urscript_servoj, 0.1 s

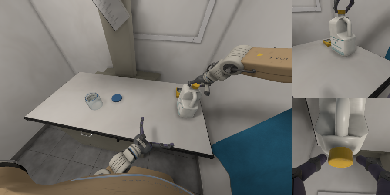R joints 106 15 -124 67 -45 -3 53, 636 -205 1068, 58 5 -82, -8 100 0, 54, tips 0 -35 146, 0 36 147. L joints -12 15 -56 112 24 -9 87, 338 2 979, 83 -54 -15, -55 -84 0, 126, tips 0 101 127, 0 -103 128. Torso joints 603. Camera 94 15 1473, 67 13 -73, 19 -98 0
servoj([1.8443, 0.2600, -2.1642, 1.1758, -0.7804, -0.0478, 0.9220]) # right
rq_move(145) # right
set_thumb([0.000, -0.035, 0.146]) # right
set_index([0.000, 0.036, 0.147]) # right
servoj([-0.2180, 0.2680, -0.9736, 1.9541, 0.4267, -0.1624, 1.5173]) # left
rq_move(0) # left
set_thumb([0.000, 0.101, 0.127]) # left
set_index([0.000, -0.103, 0.128]) # left
set_torso([0.603])

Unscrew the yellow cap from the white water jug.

rq_move(164) # right
set_thumb([0.000, -0.030, 0.146]) # right
set_index([0.000, 0.031, 0.147]) # right
set_index([0.000, -0.102, 0.128]) # left
